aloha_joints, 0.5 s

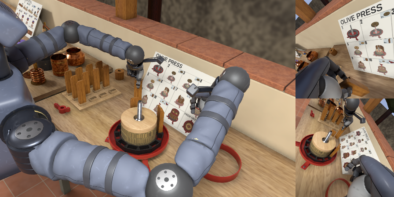R joints 95 61 -74 84 117 -85 -44, 540 -309 321, 0 0 -100, 34 94 0, 49, tips 15 3 125, 15 90 125, 6 44 75, -10 40 66, -22 39 60. L joints 100 19 -100 87 67 -104 119, 599 118 214, 1 2 -100, -58 -81 -2, 6, tips 15 -31 124, 16 -59 125, 7 -45 64, -10 -42 56, -22 -41 51. Torso joints 622. Base. Camera 4 -737 833, 50 66 -56, 81 -58 4
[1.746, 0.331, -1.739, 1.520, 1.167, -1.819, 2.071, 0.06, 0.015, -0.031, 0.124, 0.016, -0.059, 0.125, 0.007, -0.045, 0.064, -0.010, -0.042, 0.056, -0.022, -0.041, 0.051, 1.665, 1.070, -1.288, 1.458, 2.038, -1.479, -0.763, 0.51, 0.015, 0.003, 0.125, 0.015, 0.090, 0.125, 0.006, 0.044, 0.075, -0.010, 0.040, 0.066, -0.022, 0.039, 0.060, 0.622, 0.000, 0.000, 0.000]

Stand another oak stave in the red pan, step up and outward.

[1.743, 0.171, -1.692, 1.550, 1.148, -1.790, 2.016, 0.00, 0.017, -0.044, 0.121, 0.018, -0.048, 0.122, 0.007, -0.045, 0.063, -0.010, -0.042, 0.056, -0.021, -0.041, 0.052, 1.666, 1.069, -1.287, 1.457, 2.038, -1.479, -0.761, 0.51, 0.016, 0.003, 0.125, 0.015, 0.090, 0.126, 0.006, 0.044, 0.075, -0.010, 0.040, 0.066, -0.021, 0.039, 0.059, 0.622, 0.000, 0.000, 0.000]
